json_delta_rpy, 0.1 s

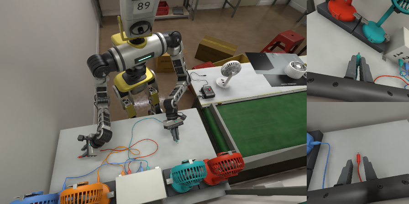R 253 -501 60, -18 -72 -67, -97 25 0, 27. L 478 -15 86, 75 -24 -61, -12 -97 23, 10. Base. Camera 623 -293 885, -45 32 -83, 55 84 2

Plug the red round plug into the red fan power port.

{"right": {"position": {"x": -0.5, "y": -5.1, "z": -3.0}, "rotation": {"roll": 0.3, "pitch": 0.5, "yaw": -2.3}}, "left": {"position": {"x": 15.8, "y": -13.9, "z": -5.7}, "rotation": {"roll": -0.2, "pitch": -0.2, "yaw": -3.6}, "grip": 0.00}}
